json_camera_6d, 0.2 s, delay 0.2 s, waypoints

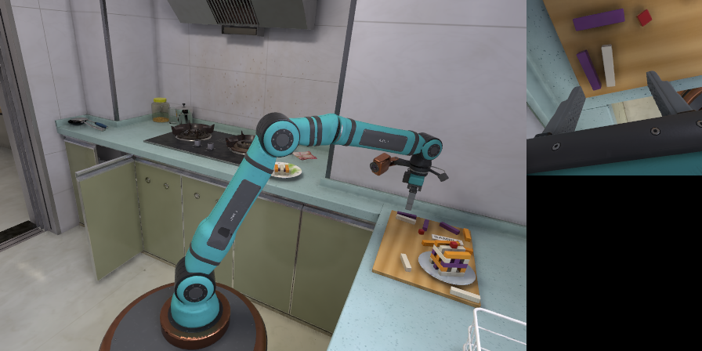R 560 101 1239, -7 92 40, -46 32 -83, 80. Base. Camera 1030, 6 -92 -39
{"arm": {"position": [0.560, 0.101, 1.239], "rotation": [0.884, 0.239, -0.401, -0.462, 0.323, -0.826], "gripper": 0.080}, "base": [0.000, 0.000, 0.000]}

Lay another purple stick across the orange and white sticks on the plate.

{"arm": {"position": [0.612, 0.129, 1.225], "rotation": [0.868, 0.241, -0.434, -0.493, 0.315, -0.811], "gripper": 0.080}, "base": [0.000, 0.000, -0.001]}
